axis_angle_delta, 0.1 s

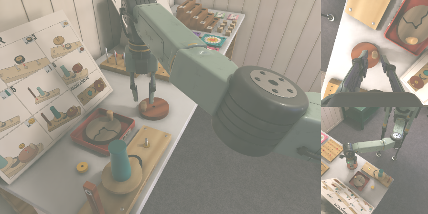R 775 -309 78, 0 1 -100, 99 12 0, 33. Camera 693 228 485, 4 -76 -64, -100 -6 1

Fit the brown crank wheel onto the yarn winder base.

position: 0.1 0.0 -2.3
